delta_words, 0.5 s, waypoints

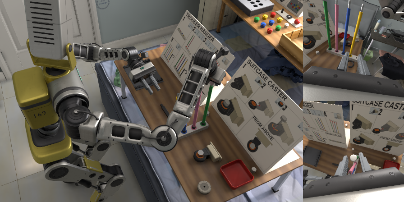R 239 842 830, 31 87 39, 79 -1 -61, 34. L 12 967 895, 54 32 -78, -82 0 -57, 27. Base. Camera 1455, 0 76 65, 100 0 0

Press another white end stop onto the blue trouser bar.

R left 2 up 9 near 10 cw 1 open 1 L right 0 B500500500
